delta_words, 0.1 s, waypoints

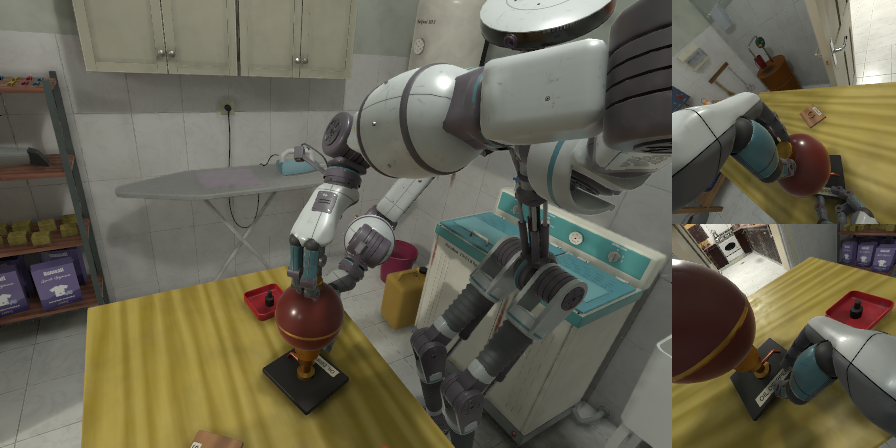R 11 604 610, 5 65 -76, -95 26 16, 12, tips 21 35 153, 23 80 155, 9 54 93. L -11 391 547, 1 100 0, 31 0 95, 30, tips 22 -30 153, 30 -80 155, 6 -80 155. Camera 639, 4 45 89, 100 -9 0

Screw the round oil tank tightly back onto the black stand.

R right 1 down 24 tipaway 2 tipright 2 open 16t500499500i490530500m500500500 L left 2 down 3 near 1 cw 2 close 18t504460486i500525491m501515494
